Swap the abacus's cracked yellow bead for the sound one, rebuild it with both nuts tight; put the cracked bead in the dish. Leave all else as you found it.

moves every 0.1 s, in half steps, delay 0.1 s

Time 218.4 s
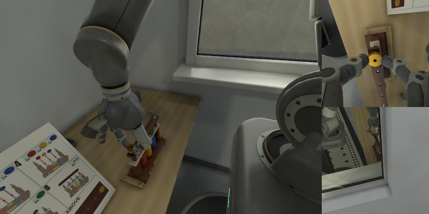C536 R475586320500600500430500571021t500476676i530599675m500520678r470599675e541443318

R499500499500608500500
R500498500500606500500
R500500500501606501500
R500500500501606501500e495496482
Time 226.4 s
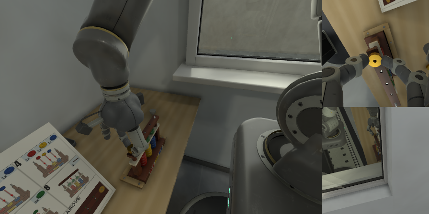C536 R475586320500600500447500585020t500476675i530595676m500520677r470595676e540443317

R501500499500606500500
R501500499500608500500e495496479
R500500500500608500500
R500500500500608500500
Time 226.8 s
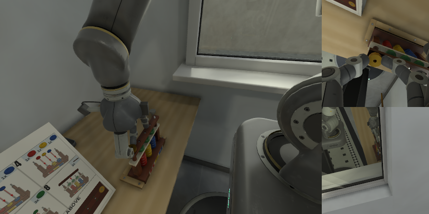C536 R475586320500600500526500597020t500476675i530595676m500520677r470595676e538441312

R501500499500606500500
R500500500500602500500
R499500499500590500500
R499500499501574499500e497498495
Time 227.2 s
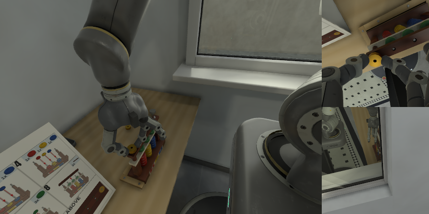C536 R475586320500600500587500549020t500476675i530595676m500520678r470595676e537441307

R500500500501546499500
R500500500500518500500
hold
hold
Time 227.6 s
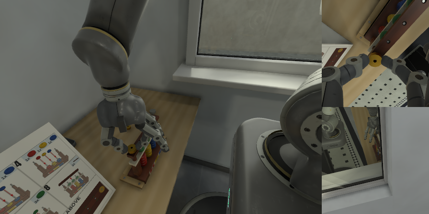C536 R475586320500600500598500522020t500477675i530595676m500520678r470595676e537441307

R499498499500494500500t500509497m500486495
R499498499500488500500t500502499m500496499
R500498500500476500500t500499500m500501500
R500500500500458500500t500497500m500502500
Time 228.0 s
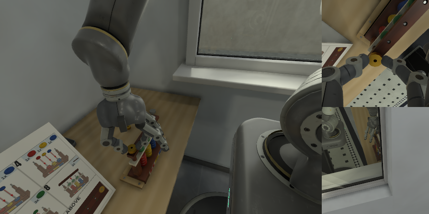C536 R475586319500600500596500529022t500476675i530595676m500521678r470595676e537441307

R500500500500430500500t500497500m500503500
R500500500499408501500t500495500i500504498m500505500r500504498
R500500500499398501500t500495500i500516491m500505499r500516491e508502521
R500500500500398500500t500497500i500522487m500504500r500520489
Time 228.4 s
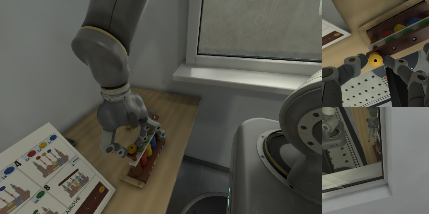C536 R475586319500600500565500576031t500472676i530597675m500526678r470597675e538441310

R499500501500396500500i500520486m500502500r500516490
R500500500500392500500i500513490r500512492
R500500500500392500500i500508493r500510492e510506528
R500500500500392500500i500505496
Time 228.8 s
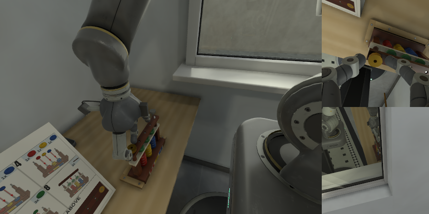C536 R475586319500600500489500599036t500470676i530620660m500528678r470619662e540442315

R501500501500392500500r500504496
R500500500500392500500i500502499e510510533
R500500500500392500500
R500500500499390499500r500501499
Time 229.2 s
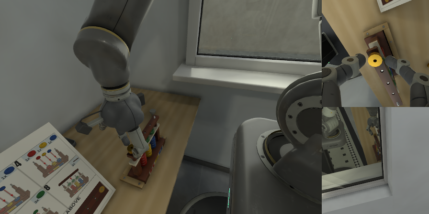C536 R475586319500600500419500559036t500470676i530625657m500528678r470624657e542444322

R500500500500388500500r500501500e511516542
R500500500500388500500i500502498
R501500499500388500500
R500500500500390500500e512522546
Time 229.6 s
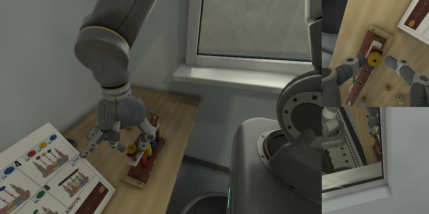C536 R475586319500600500403500477036t500470676i530623658m500528678r470625656e545447331

R500500500500392500500
R500500500500392500500
R501500499501392499500e509526543
R500500500501396499500
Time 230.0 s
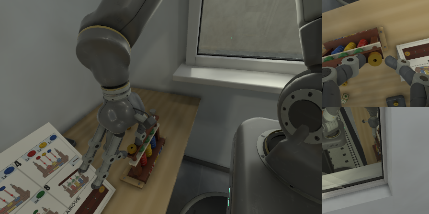C536 R475586319500600500453500412036t500470676i530623659m500528678r470625657e547453341

R500500500500398500500
R500500500500398500500
R500500500500400500500
R500500500500410500500e507524531
